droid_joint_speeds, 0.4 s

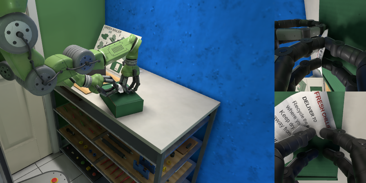R joints -17 16 68 13 42 -122 63, 574 -41 907, -2 0 -100, 100 -6 -2, 5, tips 18 -13 147, 18 7 145, -18 10 146, -18 -11 147. L joints -50 -39 59 80 -35 -68 79, 495 -35 937, 92 -3 -40, -40 1 -92, 0, tips 18 9 144, 18 1 141, -18 -3 143, -18 7 144. Torso joints 712. Base. Camera 58 -890 1459, 49 72 -49, 85 -53 6

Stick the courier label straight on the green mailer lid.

[0.04, -0.02, 0.15, -0.04, 0.07, -0.12, 0.04, 0.93, -0.001, 0.004, -0.002, 0.000, 0.008, 0.004, 0.000, 0.000, 0.000, 0.000, 0.000, 0.000, -0.01, -0.01, 0.00, 0.01, -0.01, -0.01, 0.01, 1.00, -0.001, 0.001, 0.003, 0.000, 0.000, 0.000, 0.000, 0.002, -0.003, 0.000, 0.000, 0.000, 0.000, 0.000, 0.000, 0.000]
